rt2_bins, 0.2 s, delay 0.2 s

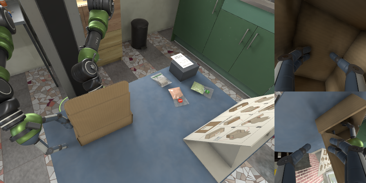R 540 -155 133, 17 63 -75, -85 48 20, 47, tips 0 -34 145, 12 33 147, -12 27 145. L 473 1 21, 5 -3 -100, 97 24 5, 51, tips 0 34 145, 12 -33 146, -12 -35 147. Base. Camera 852 -83 640, -53 36 -77, 53 85 3

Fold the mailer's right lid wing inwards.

0 141 140 127 130 127 133 148 128 128 128 128 128 128 128 131 128 128 128 128 128 128 128 147 128 128 128 128 127 128 128 128 128 128 128 128
